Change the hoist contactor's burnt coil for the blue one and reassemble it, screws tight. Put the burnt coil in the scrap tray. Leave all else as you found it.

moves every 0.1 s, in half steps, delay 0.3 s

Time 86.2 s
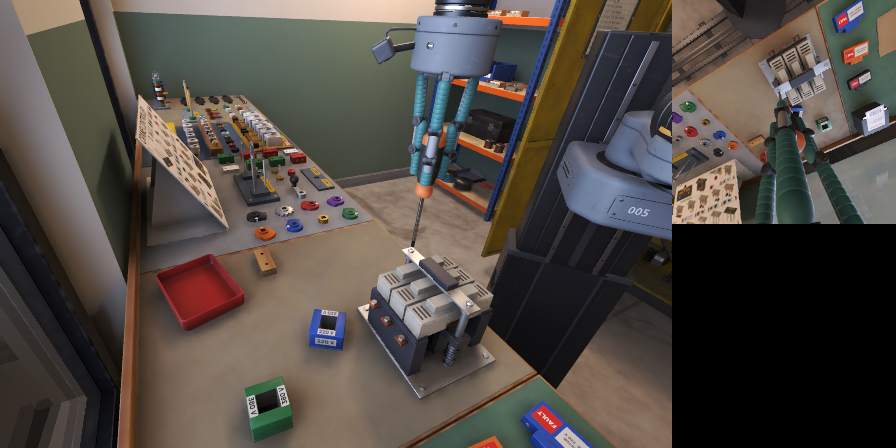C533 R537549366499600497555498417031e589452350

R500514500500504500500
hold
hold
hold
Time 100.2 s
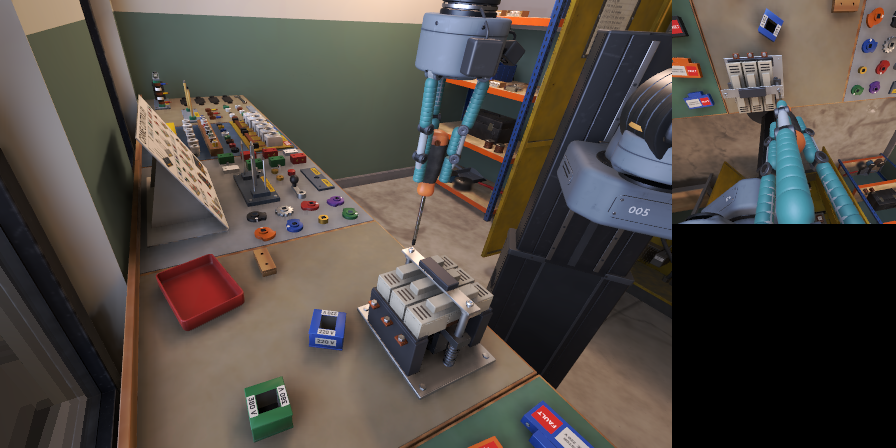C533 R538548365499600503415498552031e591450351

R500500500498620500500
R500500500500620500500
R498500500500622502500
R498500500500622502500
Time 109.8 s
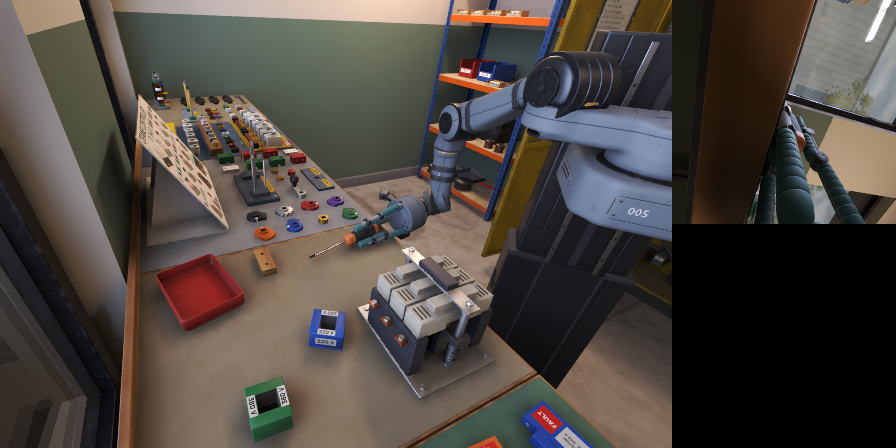C533 R519616421418505443547450427031e581554458

R500498500500500500503
hold
R500498500500500500509
R500498500
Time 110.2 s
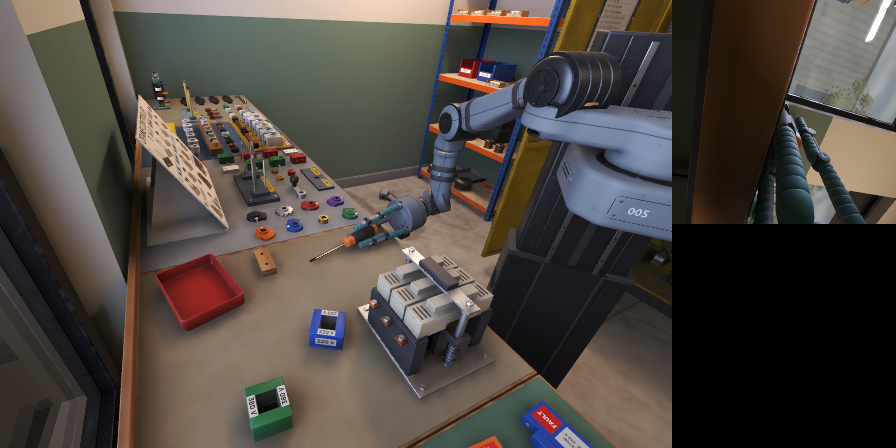C533 R519616421418505443547450428036e581554458

R500498500500500500512
R500496500
R500496500500500500512
R504492504
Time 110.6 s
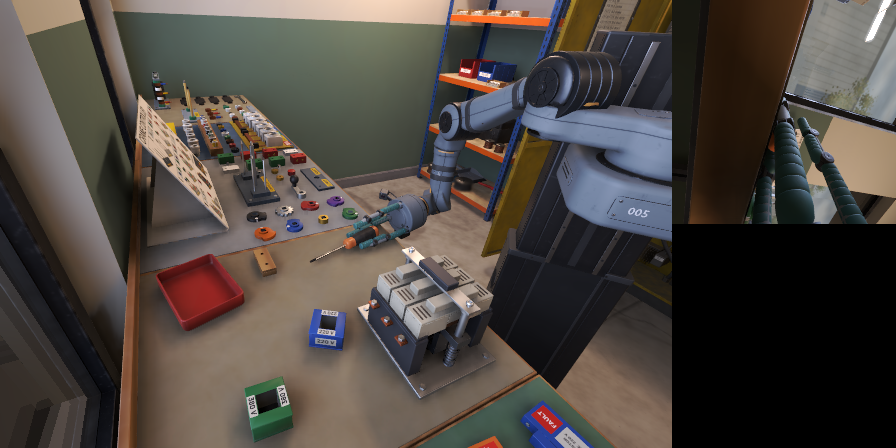C533 R519616421418505443547450428046e581553458

R509486505
R506472503
R502456498504498502500
R503448488521496506500
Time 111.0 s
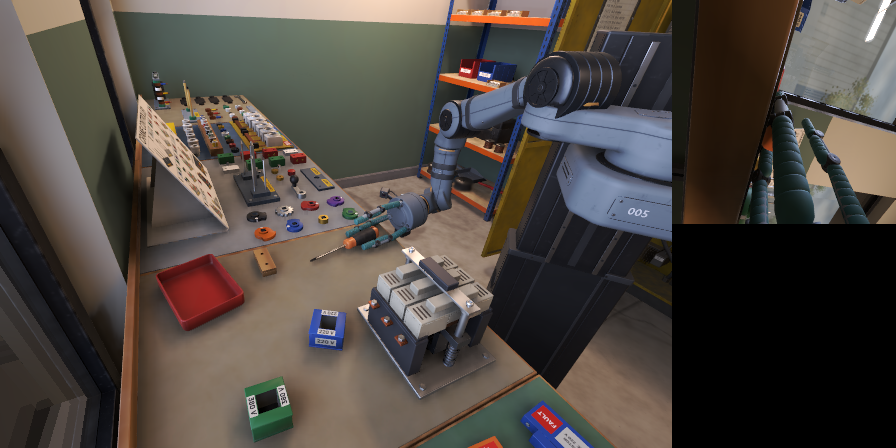C533 R519615421418505443547450427060e581552459

R508446475541496510500
R512454461562492516497
R516464450574484519500
R515472446582478521500
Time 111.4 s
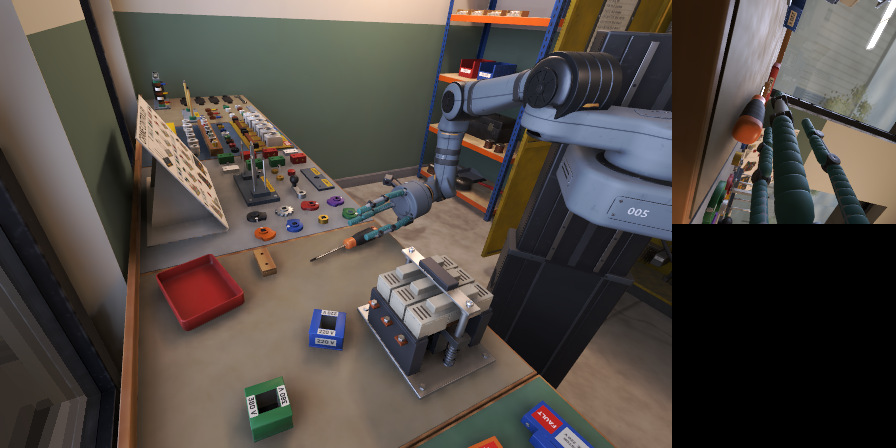C533 R520605420418510443549459423060e581542461

R515476444584474520500
R517478442584468518500
R519478444582462517500
R519478444580456517500
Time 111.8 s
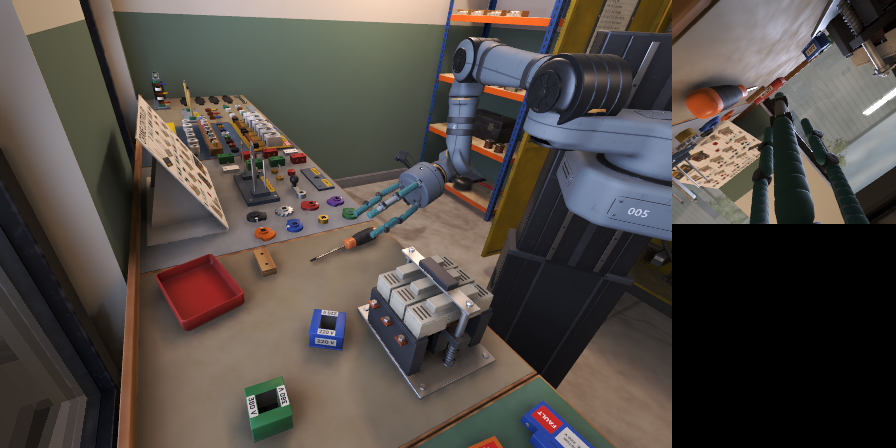C533 R523598410422531446560513421057e580519456

R517478444580452515496
R517478444578448513500e480408385
R519478444573444511500e483412383
R519478446569440508500e492418364
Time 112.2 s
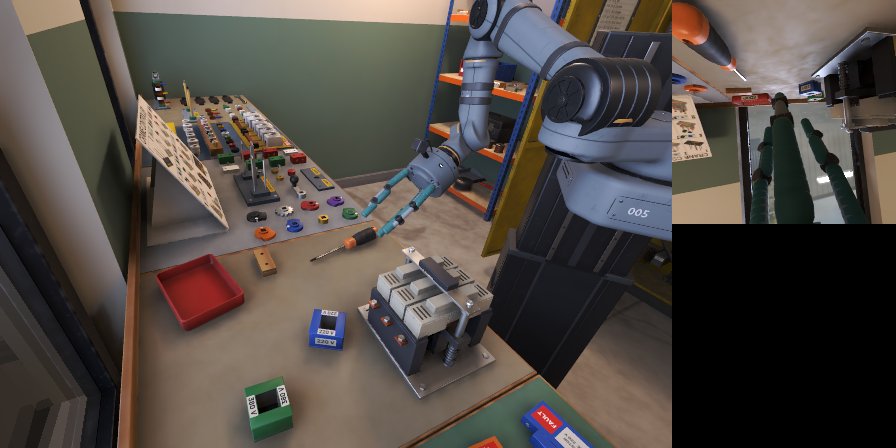C533 R527593398431555452572558463057e578497438

R517478446567436506500e499426352
R517476444565432504500e506432349
R519476444560428501500e511442358
R519476446556426497497
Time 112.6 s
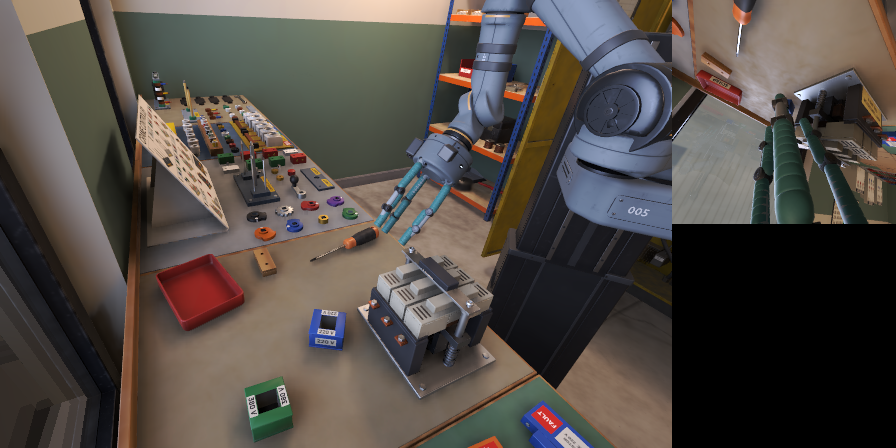C533 R532588386445574461569566530053e576477411

R517476448554424495500
R517476446550420493500e512460394
R519476444543420490500e517468402
R519476444539418486500
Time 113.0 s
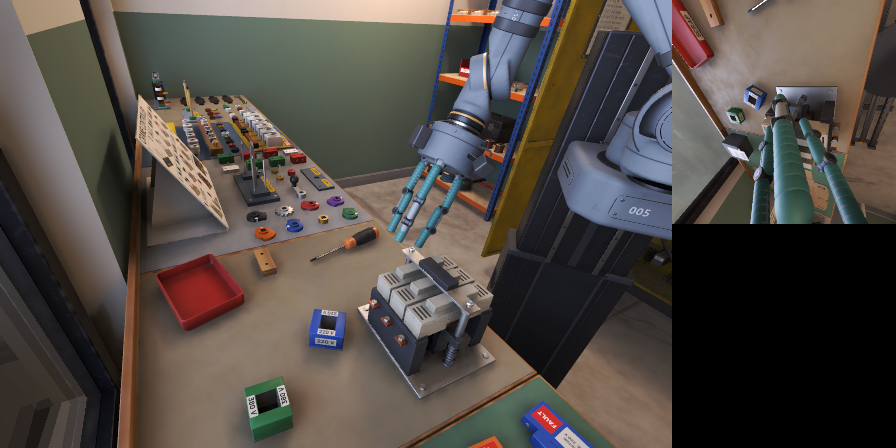C533 R536583374463589473537540584051e578464381

R519476446537416483500
R518480450530418481500
R518482454524424480497
R515494466516444482500
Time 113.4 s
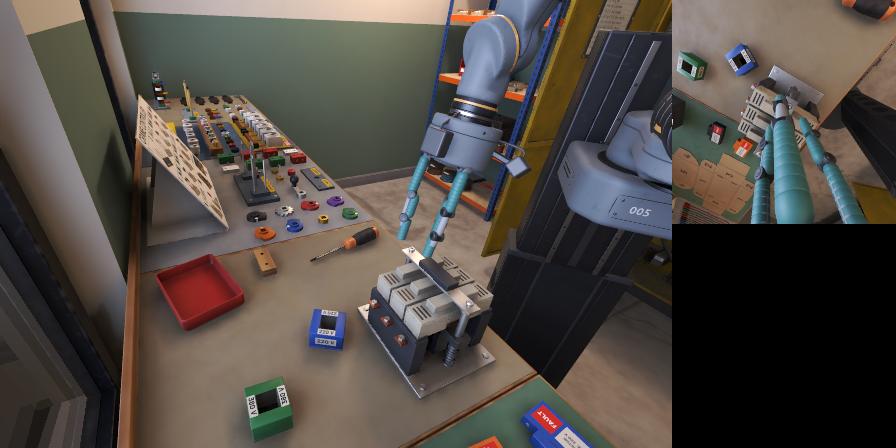C533 R540578362482598487480509598050e581456360

R508504481511466489500
R503508494
R502504500500496498500
hold
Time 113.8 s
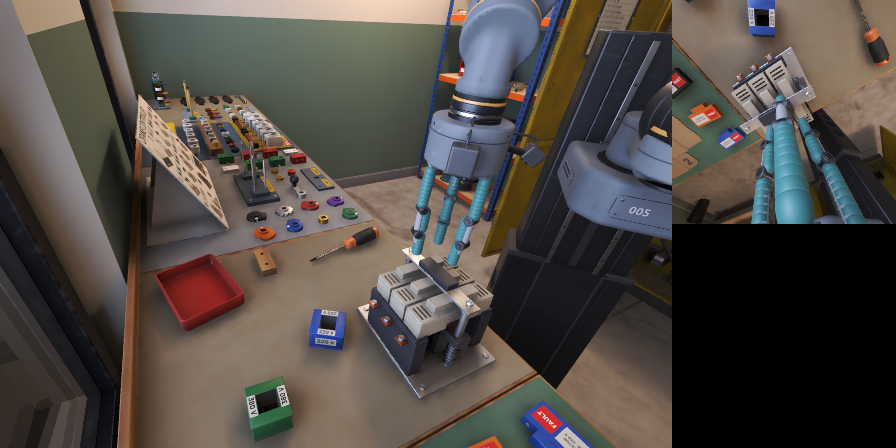C533 R543575354499600499438500578048e580454349

hold
hold
hold
B500500501
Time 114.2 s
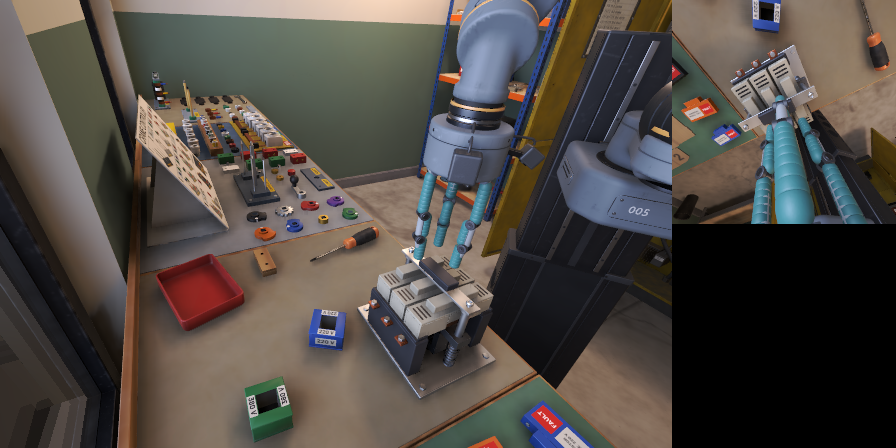C533 R544576353500600500434500576047e579455348

B496496510
B490488527
B483480545
B478476557
B476475561
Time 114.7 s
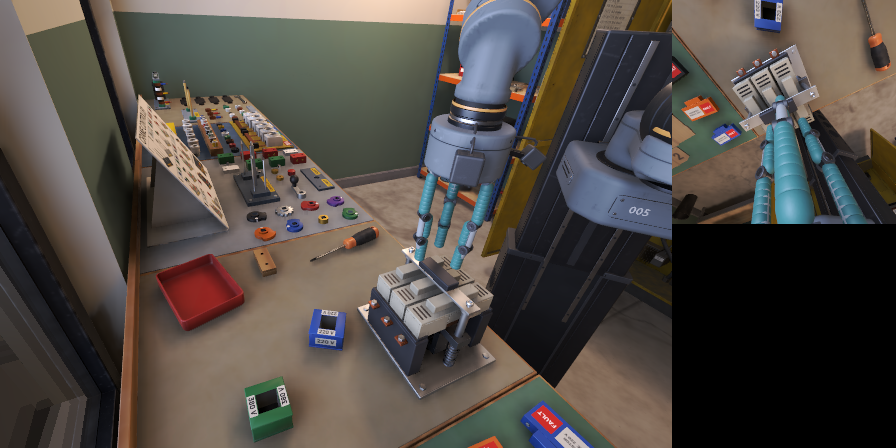C533 R544576352500600500433500574047e579455348

B477478557
B480483547
B487490530
R500500498
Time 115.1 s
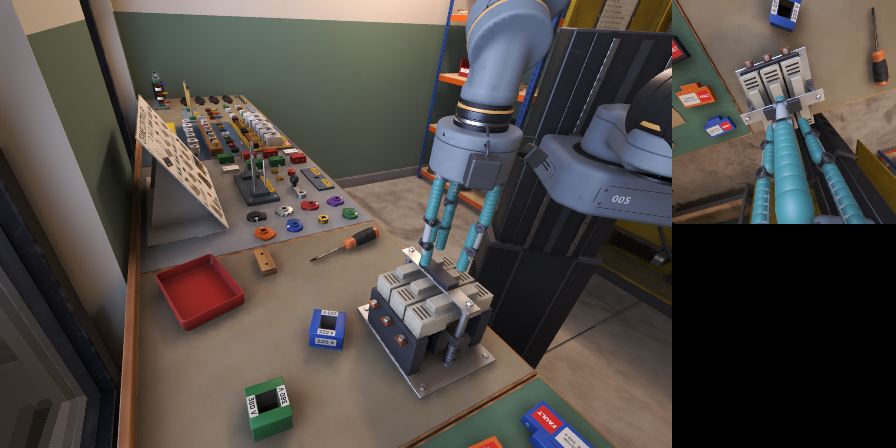C533 R545576350500600500422500562047e581455351

hold
hold
hold
hold
